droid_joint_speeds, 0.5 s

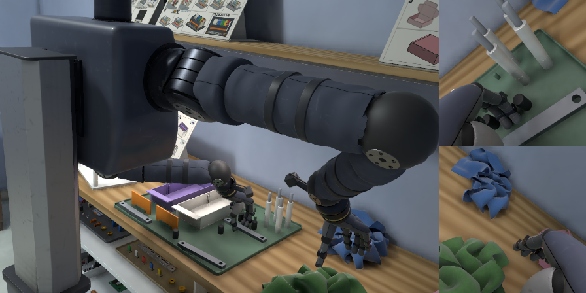R joints 54 95 -99 129 13 -42 87, 359 -403 152, 0 0 -100, 98 -19 0, 96, tips 15 -12 123, 21 106 124, 4 106 125, -13 107 122, -28 104 102. L joints 20 3 -52 81 -11 -67 52, 501 -34 20, 0 0 -100, -100 7 0, 33, tips 14 -22 125, 23 -70 125, 6 -71 125, -10 -40 66, -22 -39 59. Torso joints 830. Base. Camera -450 -694 653, 74 60 -31, 65 -76 8

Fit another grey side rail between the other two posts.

[0.00, 0.00, 0.00, 0.00, 0.00, 0.00, 0.00, 0.00, 0.000, 0.000, 0.000, 0.000, 0.000, 0.000, 0.000, 0.000, 0.000, 0.000, 0.000, 0.000, 0.000, 0.000, 0.000, 0.00, 0.00, 0.00, 0.00, 0.00, 0.00, 0.00, 0.80, 0.002, -0.023, -0.006, 0.000, 0.013, -0.003, 0.000, 0.012, -0.003, 0.000, 0.000, -0.004, 0.001, -0.001, -0.002, 0.000, 0.000, 0.000, 0.000]
